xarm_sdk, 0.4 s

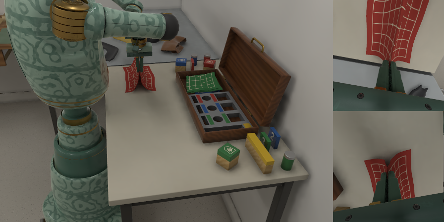R 302 110 907, -1 0 -100, -99 11 1, 3. L 325 331 906, 1 0 -100, -99 11 -1, 3. Base. Camera 92 -1146 1537, 22 80 -56, 97 -25 1
right.set_servo_cartesian([301.6, 109.9, 907.4, 179.6, 0.2, -96.1])
right.set_gripper_position(21)
left.set_servo_cartesian([325.0, 331.1, 906.3, -179.5, 0.2, -96.1])
left.set_gripper_position(21)
base.move(0.0, 0.0, 0.0)

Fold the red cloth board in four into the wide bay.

right.set_servo_cartesian([309.1, 99.8, 958.2, 179.4, -0.1, -96.1])
right.set_gripper_position(45)
left.set_servo_cartesian([332.8, 321.8, 956.9, -179.7, 0.3, -96.1])
left.set_gripper_position(44)
base.move(0.0, 0.1, 0.0)
